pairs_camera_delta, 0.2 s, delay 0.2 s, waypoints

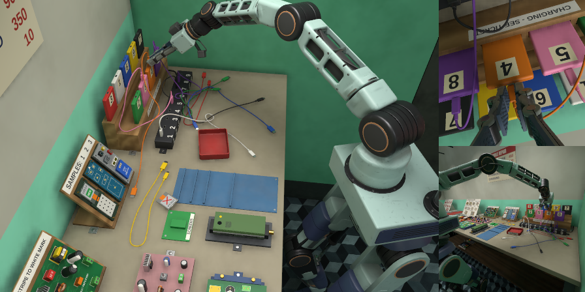R -231 -305 1511, -76 39 52, -12 70 -70, 11. Base. Camera 1044, 0 -71 -71

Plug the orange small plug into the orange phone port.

position x=+0 y=+6 z=+4 rotation rx=-0.6 ry=+0.7 rz=-1.1 grip=-11 | base forward=+0 left=-1 turn_left=+0.0
